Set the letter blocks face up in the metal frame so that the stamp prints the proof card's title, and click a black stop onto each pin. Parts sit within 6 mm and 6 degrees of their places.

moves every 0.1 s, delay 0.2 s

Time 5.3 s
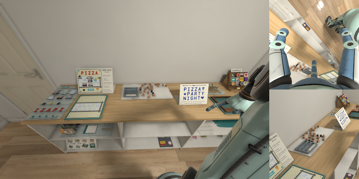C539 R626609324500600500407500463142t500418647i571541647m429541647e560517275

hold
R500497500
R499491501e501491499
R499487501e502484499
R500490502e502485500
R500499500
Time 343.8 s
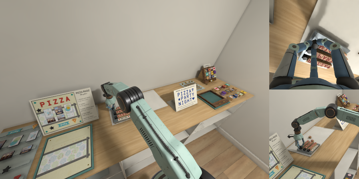C539 R449671394502600503594497535017t500486648i517507648m485508648e496577327

R500505500t500501499i499501499m501500499
R501503500t500502499i498502499
R503501501i497502498m503500499
R504500501t500503499i495500498m504499499
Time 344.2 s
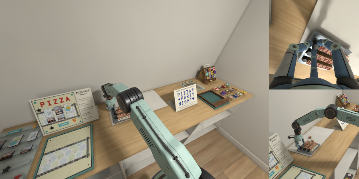C539 R450673394502600503594497535017t500487647i516509647m484509647e495578327

R503500501t500504499i495498498m506498499
R502500501i494496498m507497498
R500500501
R498500500
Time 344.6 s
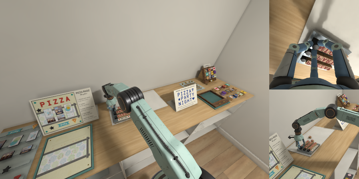C539 R451673394502600503594497535017t500489647i516510646m484510647e496578327

R498501499
R499502499
R500503500
R500504500
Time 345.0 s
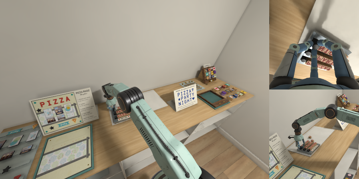C539 R450674394502600503594497535016t500489647i516510647m484510647e496578327

R500505500t500500499i499499500m501499499
R500506500i498498500m502498498
R500506500t500500499m503497497
R500505500i495497498m504497497
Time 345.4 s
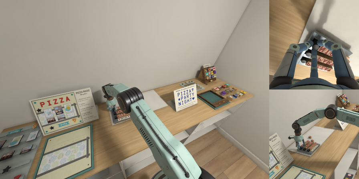C539 R450675394502600503594497535017t500488647i516509647m484509647e495579328

Ri494497498m505497498
R500501500t500503500i493497497m506498499
R500500500
hold
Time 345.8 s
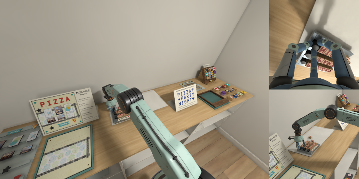C539 R450676394502600503594497535017t500487647i516508647m484508646e495579328

hold
R500493501
R500485501
R500482500499500501500
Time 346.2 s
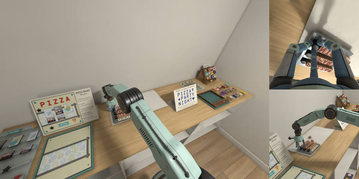C539 R450675394502600503594497535017t500487647i516508647m484508647e496579327

R500485499498500501500
R500490500498500501500
R500494501498500501500
R501497501499500501500
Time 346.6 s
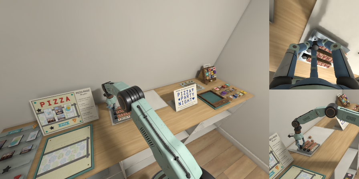C539 R450668394501600501594499535017t500487648i516508647m484508647e497576327

hold
hold
hold
hold
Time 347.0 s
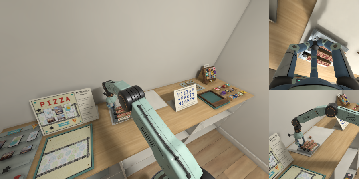C539 R450667394500600500594500535017t500487648i516508647m484508647e497576327

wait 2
R499501500499500499500
R499504500498500498500
R500506500498500498500
R500506500
R500505500
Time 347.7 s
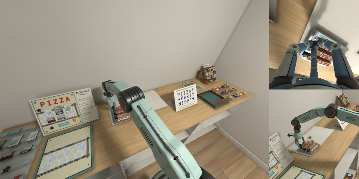C539 R450668394502600498594499535017t500487648i516508647m484508647e496579328

R500505500
R500505500
R500505500
R500506500
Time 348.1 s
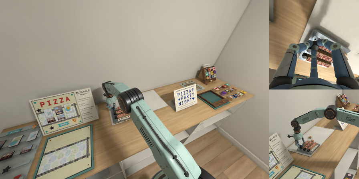C539 R450670394502600498594499535017t500487648i516508647m484508647e496580328

R500506500
R500505500
R500504500
R500505500
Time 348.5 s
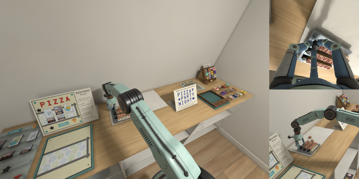C539 R450673394502600498594499535017t500487648i516508647m484508647e496582329

R500506500
R500505500
R500504500
R500504500
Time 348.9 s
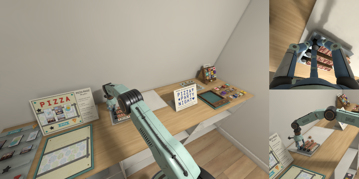C539 R450675394502600498594499535017t500487647i516508647m484508647e496583329

R500504500
hold
hold
hold
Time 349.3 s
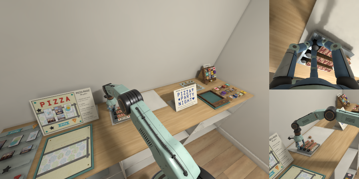C539 R450676394502600498594499535016t500487647i516508647m484508647e495583329

Rt500492500i502501500m498501500
Rt500487499i504502500m496502500
Rt500487498i505503500m495503500
Rt500492500m496503500
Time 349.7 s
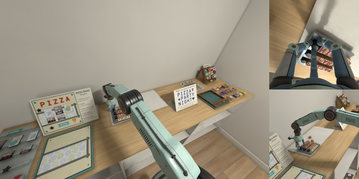C539 R450676394502600498594499535020t500484647i517508647m483509647e495583329

Rt500503501i505503502m498502501
Rt500507501m500501501
Ri502502504m502500502
Rt500504500i500500503m504499501
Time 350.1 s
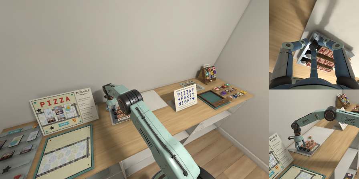C539 R450676394502600498594499535028t500478647i519510646m481510647e495583329

Ri498499503
Rm501499499
R500504499499500499500i499500500m500498498
Rt500501500i500501498m499498497
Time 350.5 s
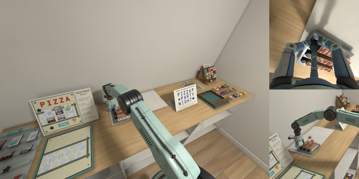C539 R450675395502600499594499535022t500481647i517509649m483510648e495583329

Rt500502500i501502497m499497497
R500502499i502503497m499498498
R501495499501500502500m499500501
R501488499502500503500t500499500i501501500m500502502
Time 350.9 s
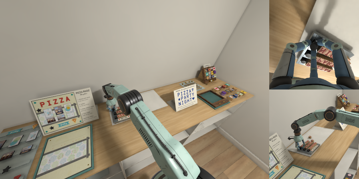C539 R450676394503600498594498535021t500483647i517510646m482507645e495584329

R501488499i500499502
Rm501502501
Rt500500499m500501500
Rm500501500
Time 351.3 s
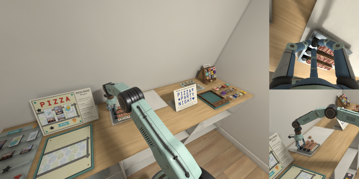C539 R450672394500600500594500535024t500482647i519511646m482509646e496578328

hold
hold
R500494500i500501500
R500488500
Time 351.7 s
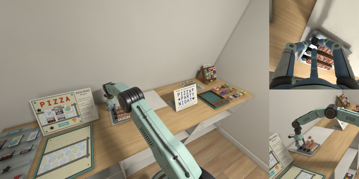C539 R450672394500600500594500535023t500482646i518510647m482510647e497578328

R501488500
R502492501
R502496502
R502498501
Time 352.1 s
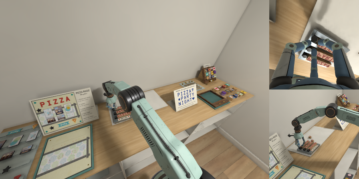C539 R451668394500600500594500535024t500482646i518511647m482510647e497576327

hold
hold
hold
hold
hold
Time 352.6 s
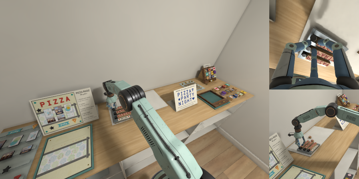C539 R451667394500600500594500535024t500482646i518511647m482510647e498576327

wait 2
Rt500510500i491494500m509495501
hold
Ri490494499m510495499
hold
Rm503498499
hold
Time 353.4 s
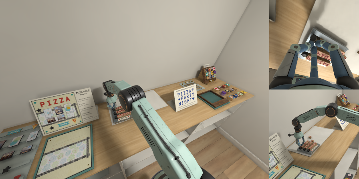C539 R451667394500600500594500535003t500492646i509505647m491505647e498576327

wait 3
R494502503500492500500
R488505506500485500500
R487506506500484500500
R490504505501486501500
